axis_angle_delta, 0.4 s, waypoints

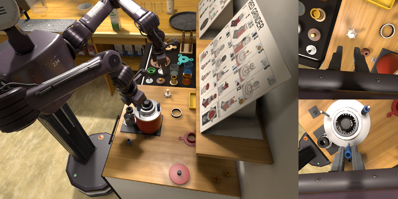R 479 76 223, 6 20 -98, 97 -26 0, 14. L 488 371 196, 15 8 -99, 50 -87 1, 23. Base. Camera 778 -349 856, -32 57 -76, 91 41 -7

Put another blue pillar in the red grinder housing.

right position: 0.0 0.0 -1.1; gripper: 0.0
left position: 0.0 0.0 0.0
base: 0.0 0.0 0.0
